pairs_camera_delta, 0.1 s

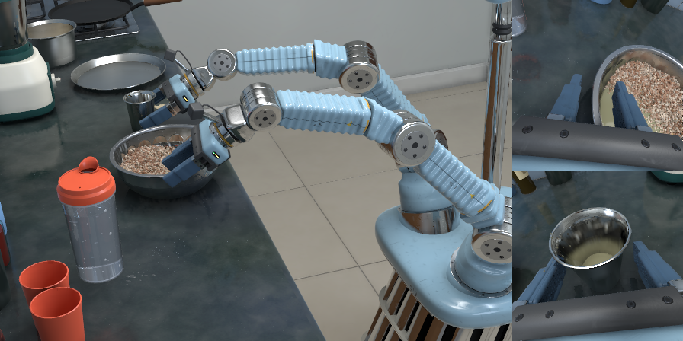R -266 -131 2018, -85 53 3, -25 -45 86, 94. L -167 1 1679, -79 54 28, -13 -60 79, 44. Camera 876, -6 -88 -48

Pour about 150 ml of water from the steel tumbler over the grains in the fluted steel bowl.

R: position x=+28 y=-18 z=-1 rotation rx=+0.1 ry=+0.0 rz=+0.0 | L: position x=+26 y=-18 z=-9 rotation rx=-0.1 ry=+0.1 rz=+0.0
